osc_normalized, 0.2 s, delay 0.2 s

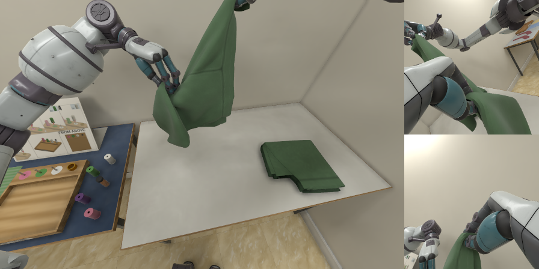R 617 -29 642, 14 81 -57, 70 33 63, 0, tips 21 45 154, 33 62 155, 5 60 153. L 591 163 417, -14 -40 -91, 31 85 -42, 0, tips 21 -45 154, 25 -64 155, 5 -63 154. Base. Camera 193 8 661, 65 7 -76, 11 -99 0

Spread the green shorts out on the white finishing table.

[0.000, 0.000, 0.000, 0.000, 0.000, 0.000, 0.99, 0.000, 0.000, 0.000, 0.000, 0.000, 0.000, 0.000, 0.000, 0.000, 0.000, 0.000, 0.000, 0.000, 0.000, 0.000, 0.40, -0.020, 0.325, 0.069, -0.002, -0.319, 0.068, -0.006, -0.240, 0.037, 0.000, 0.000, 0.000]
